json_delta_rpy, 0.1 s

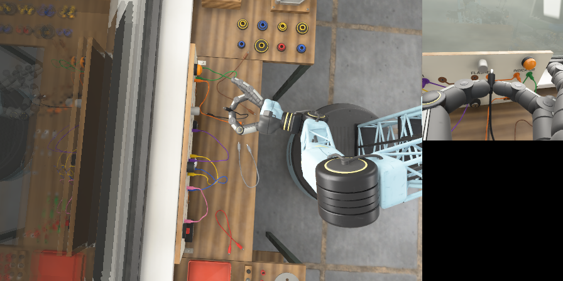R 723 -95 273, 94 -22 -24, -22 -97 2, 3, tips 0 -16 159, 30 95 176, 0 10 162, -30 103 173. Base. Camera 793 118 1467, 0 -9 -100, -100 -3 1

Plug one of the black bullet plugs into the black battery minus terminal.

{"arm": {"position": {"x": 4.2, "y": 2.5, "z": 18.9}, "rotation": {"roll": 0.3, "pitch": -1.0, "yaw": 1.1}, "grip": 0.00}}
